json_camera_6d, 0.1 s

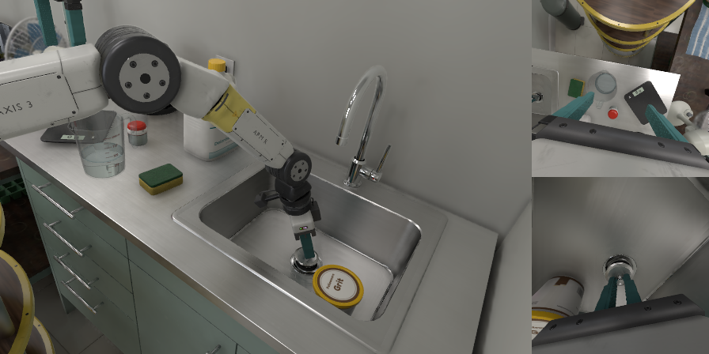R 105 179 887, 23 79 58, -10 -57 82, 18. L -420 -272 747, -12 82 56, -77 -43 46, 110. Camera 681, 12 -82 -56
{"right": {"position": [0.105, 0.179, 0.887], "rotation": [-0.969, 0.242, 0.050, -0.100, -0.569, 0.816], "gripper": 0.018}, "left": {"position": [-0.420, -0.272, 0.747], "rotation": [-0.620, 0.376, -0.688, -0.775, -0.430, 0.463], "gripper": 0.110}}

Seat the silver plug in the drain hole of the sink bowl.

{"right": {"position": [0.104, 0.183, 0.889], "rotation": [-0.968, 0.248, 0.044, -0.109, -0.570, 0.814], "gripper": 0.000}, "left": {"position": [-0.420, -0.272, 0.747], "rotation": [-0.621, 0.376, -0.688, -0.775, -0.430, 0.464], "gripper": 0.110}}
